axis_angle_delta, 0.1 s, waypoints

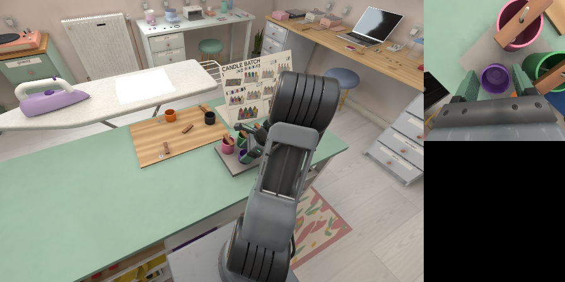R 396 -209 62, 25 40 -88, 85 -53 0, 65. Base. Head -26 48. Camera 11 132 687, 60 -29 -74, -44 -90 0

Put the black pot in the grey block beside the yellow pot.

position: 0.4 0.0 4.8; rotation: 0.93 -0.15 0.33 0.2; gripper: 7.2
base: 0.0 0.0 -0.1
head: -0.4 -0.2
